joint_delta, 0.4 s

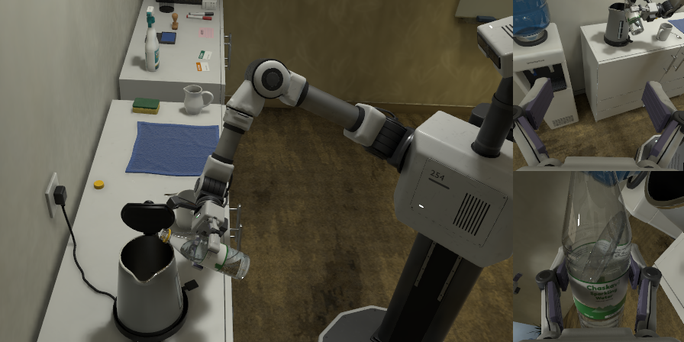R joints 131 41 98 93 -60 81, 666 -336 220, 73 68 -2, 32 -38 -87, 57. L joints 167 44 106 42 -50 71, 548 280 395, 41 -87 -28, -90 -43 -1, 96. Torso joints 698. Camera 1209 194 1061, -63 -48 -62, -66 75 9

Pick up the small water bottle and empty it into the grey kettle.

R529505515490522650497 L501501500499500500500
